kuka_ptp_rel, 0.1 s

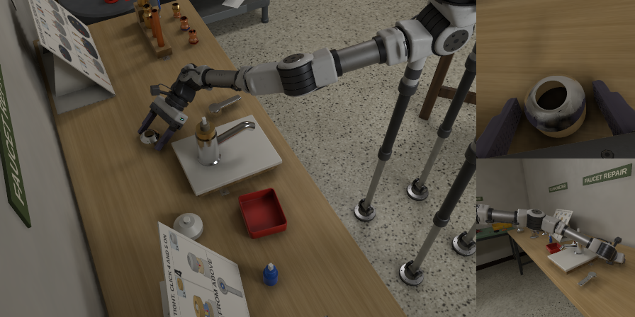R joints 9 80 113 51 144 67 -104, 947 -303 16, 78 25 -57, 29 -96 -1, 78. Torso joints 666. Base. Camera 1055 677 1068, -23 -59 -78, -91 41 -4

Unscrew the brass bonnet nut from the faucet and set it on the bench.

PTP_REL {A1 -1.43, A2 1.54, A3 -0.40, A4 3.73, A5 -0.45, A6 1.85, A7 -0.02}
